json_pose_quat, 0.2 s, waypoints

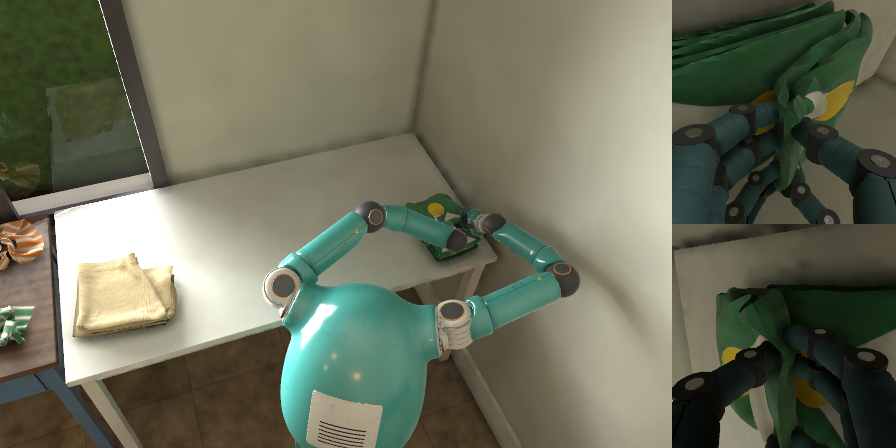R 634 -264 108, 63 31 -71, -55 -46 -69, 0, tips 0 -9 145, 12 6 147, -12 7 147. L 578 -196 106, 74 12 -66, 55 46 70, 3, tips 0 13 145, 12 -8 146, -12 -7 147. Base. Camera -757 -47 1608, 64 11 -76, 21 -98 4
{"right": {"position": [0.634, -0.264, 0.108], "rotation": [0.305, -0.824, 0.420, -0.227], "gripper": 0.000, "thumb": [0.000, -0.009, 0.145], "index": [0.012, 0.006, 0.147], "middle": [-0.012, 0.007, 0.147]}, "left": {"position": [0.578, -0.196, 0.106], "rotation": [0.321, 0.450, 0.792, 0.259], "gripper": 0.003, "thumb": [0.000, 0.013, 0.145], "index": [0.012, -0.008, 0.146], "middle": [-0.012, -0.007, 0.147]}, "base": [0.000, 0.000, 0.000]}

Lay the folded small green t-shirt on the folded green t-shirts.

{"right": {"position": [0.625, -0.273, 0.101], "thumb": [0.000, 0.019, 0.128], "index": [0.012, -0.017, 0.134], "middle": [-0.012, -0.016, 0.134]}, "left": {"position": [0.567, -0.204, 0.099], "gripper": 0.000, "thumb": [0.000, 0.000, 0.140], "index": [0.012, 0.000, 0.143], "middle": [-0.012, 0.005, 0.142]}}
